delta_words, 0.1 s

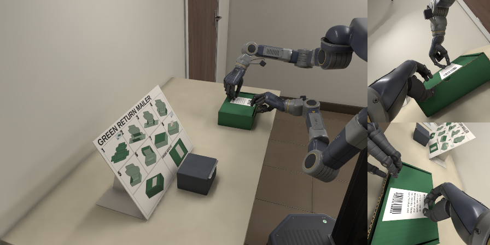R 237 655 1331, 1 100 1, -72 1 -69, 12, tips 15 32 124, 23 59 125, 7 60 125, -10 40 66, -21 39 59. L 321 655 1216, -66 66 36, 58 75 -31, 25, tips 15 -27 124, 24 -67 125, 7 -67 125, -10 -40 66, -22 -39 60. Base. Camera 742, -1 51 86, 100 2 0

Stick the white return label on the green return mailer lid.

R right 13 down 6 near 4 tipaway 0 open 5t500500500i501505501m500502501r500500500l500500500 L left 8 down 8 near 3 tipnear 1 cw 1 close 1t500500500i500500500m500500500r500500500l500500500 B500500500
